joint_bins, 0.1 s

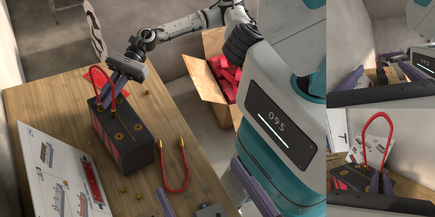R joints 119 129 -130 116 -42 36 -80, 404 -414 149, 83 48 -27, 50 -86 0, 12. L joints 47 34 -9 113 -57 76 -28, 381 64 428, -9 -99 -7, -100 9 2, 128. Torso joints 389. Base. Camera 569 285 959, -30 -56 -77, -88 47 0

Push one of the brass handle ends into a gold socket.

129 128 127 128 128 128 127 66 128 128 128 128 128 128 128 255 128 128 128 128
